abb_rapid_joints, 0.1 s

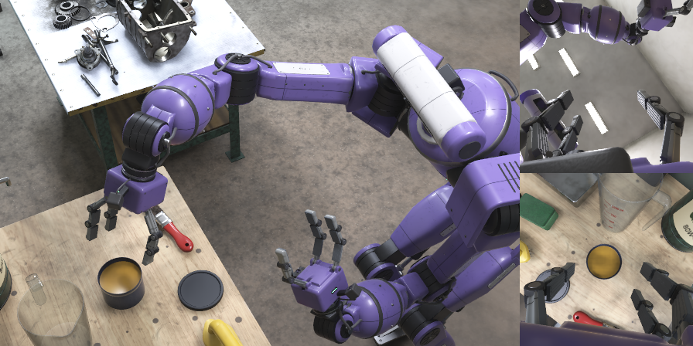R joints 132 53 -64 61 -94 86 12, 827 -85 126, 38 18 -91, 45 -89 0, 110. L joints 43 -10 15 114 -44 65 -90, 504 49 113, 12 -42 90, 93 36 4, 112. Torso joints 253. Camera 992 798 1335, -30 -58 -76, -88 47 0
T_ROB_R: MoveAbsJ [132.2,53.1,-63.8,61.1,-93.8,86.1,11.7], vmax, fine, tool0;
T_ROB_R: g_MoveTo 109.7;
T_ROB_L: MoveAbsJ [43.4,-10.1,15.4,114.0,-44.5,65.4,-89.9], vmax, fine, tool0;
T_ROB_L: g_MoveTo 111.6;
Set_torso [253.2];

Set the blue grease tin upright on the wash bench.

T_ROB_R: MoveAbsJ [133.8,56.8,-62.6,64.8,-92.2,89.4,12.4], vmax, fine, tool0;
